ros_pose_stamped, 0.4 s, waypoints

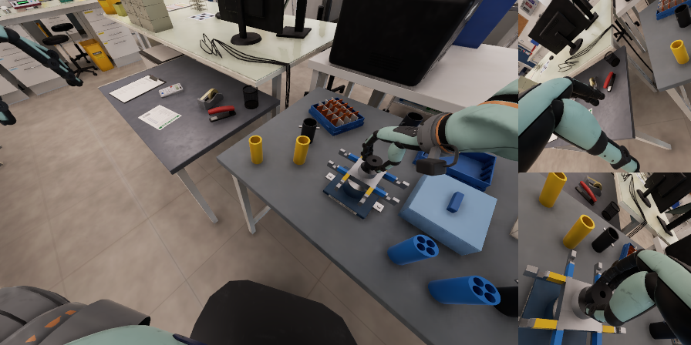R 478 -141 130, -1 2 -100, 84 54 1, 24, tips 13 21 104, 18 57 105, 3 57 104. L 319 389 324, 0 0 -100, -100 0 0, 81, tips 13 10 103, 18 -89 104, 3 -90 105. Base. Camera 176 23 440, 56 20 -80, 26 -96 -5
right_pose: {position: {x: 0.4777, y: -0.1413, z: 0.1305}, orientation: {x: -0.478, y: -0.878, z: -0.007, w: 0.007}}
right_gripper: {position: 0.0235}
right_thumb: {thumb_x: 0.0126, thumb_y: 0.0205, thumb_z: 0.1040}
right_index: {index_x: 0.0176, index_y: 0.0567, index_z: 0.1052}
right_middle: {middle_x: 0.0028, middle_y: 0.0566, middle_z: 0.1045}
left_pose: {position: {x: 0.3190, y: 0.3887, z: 0.3235}, orientation: {x: 0.707, y: -0.707, z: 0.000, w: 0.001}}
left_gripper: {position: 0.0806}
left_thumb: {thumb_x: 0.0127, thumb_y: 0.0103, thumb_z: 0.1033}
left_index: {index_x: 0.0178, index_y: -0.0890, index_z: 0.1043}
left_middle: {middle_x: 0.0034, middle_y: -0.0895, middle_z: 0.1052}
base: {forward: 0.0000, left: 0.0000, turn_left: 0.000}

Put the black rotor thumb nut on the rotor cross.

right_pose: {position: {x: 0.4783, y: -0.1413, z: 0.1282}, orientation: {x: -0.609, y: -0.793, z: -0.007, w: 0.006}}
right_gripper: {position: 0.0091}
right_thumb: {thumb_x: 0.0135, thumb_y: 0.0386, thumb_z: 0.0990}
right_index: {index_x: 0.0175, index_y: 0.0448, index_z: 0.1012}
right_middle: {middle_x: 0.0040, middle_y: 0.0507, middle_z: 0.1024}
left_pose: {position: {x: 0.3197, y: 0.3883, z: 0.3236}, orientation: {x: 0.707, y: -0.707, z: 0.000, w: 0.001}}
base: {forward: 0.0000, left: 0.0001, turn_left: 0.000}
